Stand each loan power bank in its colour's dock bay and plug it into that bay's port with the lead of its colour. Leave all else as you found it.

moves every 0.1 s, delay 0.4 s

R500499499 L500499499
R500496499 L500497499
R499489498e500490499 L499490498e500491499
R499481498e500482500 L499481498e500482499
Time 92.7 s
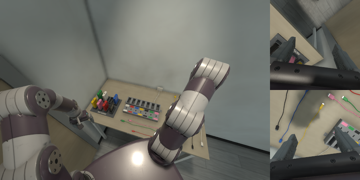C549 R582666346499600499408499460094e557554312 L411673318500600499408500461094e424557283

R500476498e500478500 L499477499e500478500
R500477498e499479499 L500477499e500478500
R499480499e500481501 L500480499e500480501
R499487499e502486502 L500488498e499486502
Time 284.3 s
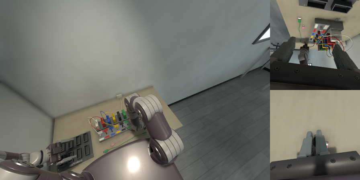C549 R533728347556570544561500421006e496619329 L401684284556573540454487588094e385574255

R495497508
R494498510
R493501510
R496501506
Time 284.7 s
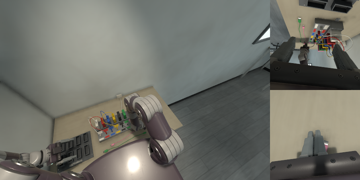C549 R532728347557570543561500421006e495619328 L401683284556573540454487588094e385574255

R499500501
hold
hold
R501500500500500501516
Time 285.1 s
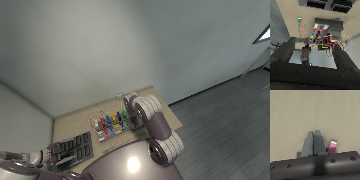C549 R530728351556571543561500421006e495618329 L401683283556573540454487588094e386574254

hold
R501500500500500500500
hold
R501498499
R500493498
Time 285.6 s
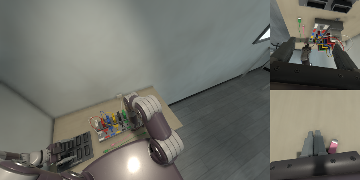C549 R529728352556571543561500421008e495618329 L401683283556573540454487588094e386574254

R496487495500500500520
R491482490
R488481488
R488486489
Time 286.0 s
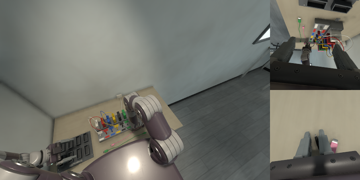C549 R529728351556571543561500421022e494618329 L401683283556573540454487588094e386574254

R492492492
R497497496
hold
hold
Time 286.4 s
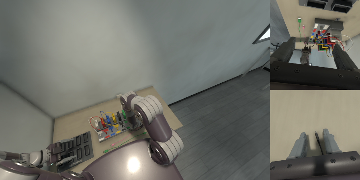C549 R525721348556571543561500421042e490611326 L401683283556573540454487588094e386574254

hold
hold
hold
hold
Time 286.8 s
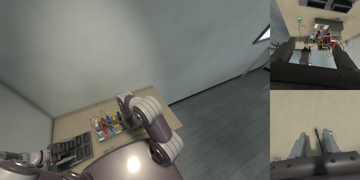C549 R523719346556571543561500421042e488609324 L401683283556573540454487588094e386574254

R506506503500496500476
R511513505500491500500
R511517505500489501500
R509518504500490501500
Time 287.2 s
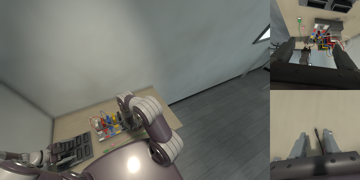C549 R523719346556571543561500421042e488609324 L401683283556573540454487588094e386574254

R506515502
R502510501500498500500
R501505500
R501503500500500500482
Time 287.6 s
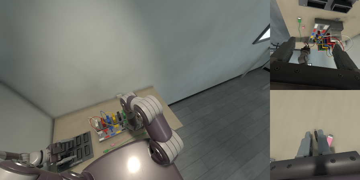C549 R526724348551571549569500428018e492614325 L401683283556573540454487588094e386574254

hold
hold
R502503500
hold
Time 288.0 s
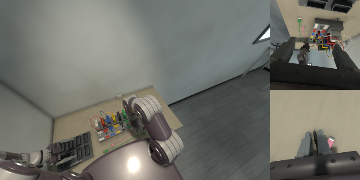C549 R527728349549571551572500431018e494619326 L401684283556573540454487588094e386574255

hold
R502496500500500501500
R501488500501502501500
R496475498503509502500
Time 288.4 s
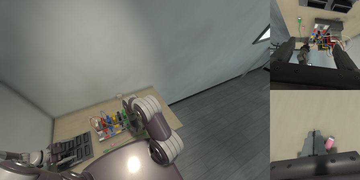C549 R527728349549570551572500431006e494619326 L401684284556573540454487588094e386574255

R491465495506516504500
R485460493507526509500
R479459492505534515500
R476461490501536521500
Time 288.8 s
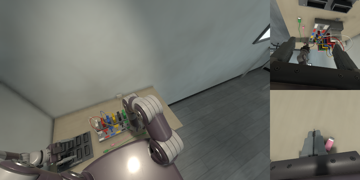C549 R527725348550571551570501429006e493616325 L401683283556573540454487588094e385574254

R475463490497534526500
R473465492495532531500
R471467494495530534500
R468469498497528535500
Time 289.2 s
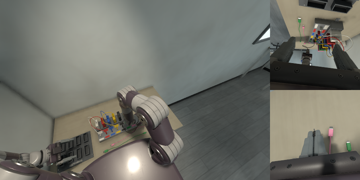C549 R519708346554576535535517408006e490598322 L401684283556573540454487588094e386574255

R466471504500527536500
R465472509505528535500
R464472512509529534500
R465472513514529531500
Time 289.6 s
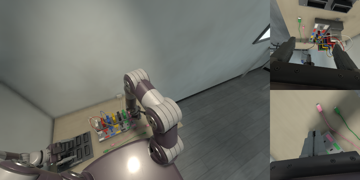C549 R506693342524597510481515403006e499572322 L401683283556573540454487588094e385574254

R467473515518529527500
R468478519521528522500
R469486523521526517500
R471501520517519510500
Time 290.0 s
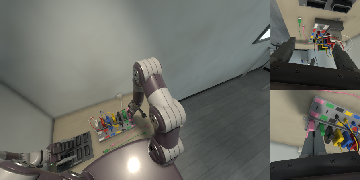C549 R490681346480596519438503421006e509559320 L401683283556573540454487588094e385574254

R471514513512512505500
R475527500506506503500
R480535489
R485534486501500501500
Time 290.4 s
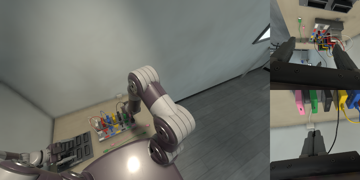C549 R476674355469577556412499452006e505561311 L400683284555573540454487588094e385574255

R489530488
R493522492
R497513496
R499506498
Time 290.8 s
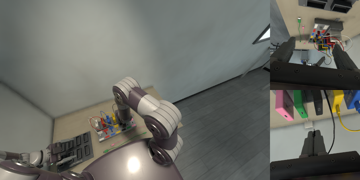C549 R466687354472571564409500459006e490575311 L401684283555573540454487588094e386574254

hold
hold
hold
R502502497499500500500
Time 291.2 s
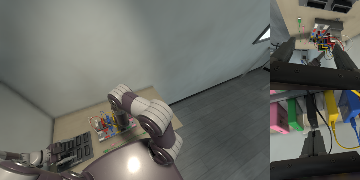C549 R463695352471571564409500459006e484585311 L401683283555573540453487588094e386574254

R502505495498500499500
R502504497
R502501499
hold
hold
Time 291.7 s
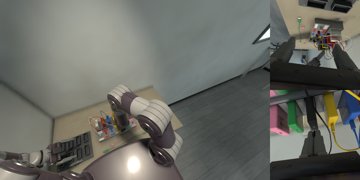C549 R463696351471572563409500459006e483585311 L401683283556573540454487588094e386574254

R500501504
R499504507
R499504505
R501504500
R502505499
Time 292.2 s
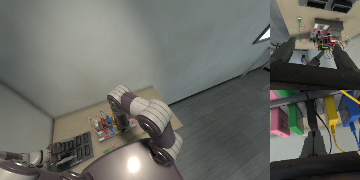C549 R463697350472573563409500459006e483586311 L401683283556573540454487588094e386574254

R502506499
hold
hold
R502506498
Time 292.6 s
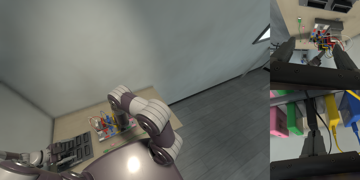C549 R462698352472572563409500459006e482587313 L401683284556573540454487588094e385574255

R502507498
R502507498
R502507498
hold
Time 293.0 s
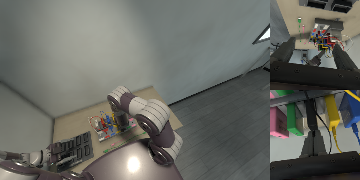C549 R462699352471571564409500459006e482588313 L401684284556573540454487588094e385574255

Re505505496
Re506504497 Le499500500
hold
hold
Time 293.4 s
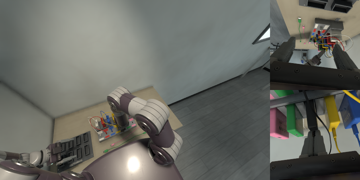C549 R462699353471571565409500459006e481590313 L400683284556573540454487588094e385574255

R502504498
R502501498497500499515
hold
R501500499
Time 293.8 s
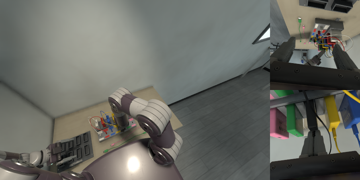C549 R462699353471571565409500459006e483590312 L401683284556573540453487588094e385574255

hold
R502498499
R503495497
R504490494
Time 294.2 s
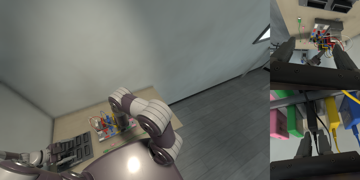C549 R462699352472572564409500459021e484589311 L401683283556573540454487588094e385574254

R505484489
R507480487
R507482488
R505488491
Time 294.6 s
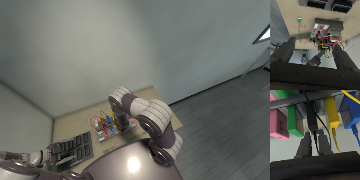C549 R463699351472573563409500459021e484588311 L401683283556573540453487588094e385574254

R503494496
hold
R501499500
hold
